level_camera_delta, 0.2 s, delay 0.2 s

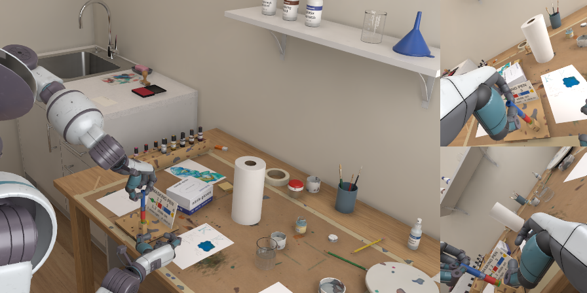R -155 997 1356, -17 4 98, 98 6 17, 21, tips 24 29 133, 25 87 135, 8 55 93. L -215 925 1468, 4 100 6, -52 7 -85, 0, tips 24 -43 132, 28 -73 135, 9 -53 89. Base. Camera 1854, 2 44 90, 100 -5 0

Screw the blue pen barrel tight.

R500498500500500500501t500500500i500500500m500500500 L502500500499585499500t501491497i501507497m500500494 B500500500
